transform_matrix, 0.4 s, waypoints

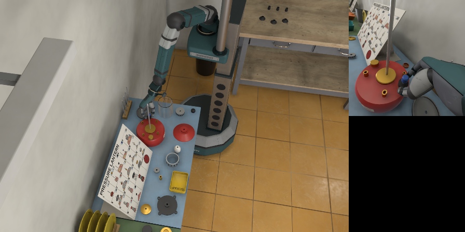R 266 579 107, -26 33 -91, 79 62 0, 15, tips 15 26 124, 15 65 125, 7 45 63. Base. Camera -226 1664 1763, 17 -56 -81, -96 -29 0
matrix: -0.562 0.785 -0.260 0.266 0.713 0.619 0.328 0.579 0.419 -0.001 -0.908 0.107; gripper: 0.015; thumb: 0.015 0.026 0.124; index: 0.015 0.065 0.125; middle: 0.007 0.045 0.063
base: 0.000 0.000 0.000

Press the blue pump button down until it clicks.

matrix: -0.563 0.784 -0.263 0.265 0.712 0.621 0.328 0.578 0.420 -0.003 -0.908 0.139; gripper: 0.024; thumb: 0.015 0.019 0.124; index: 0.015 0.073 0.125; middle: 0.007 0.044 0.072
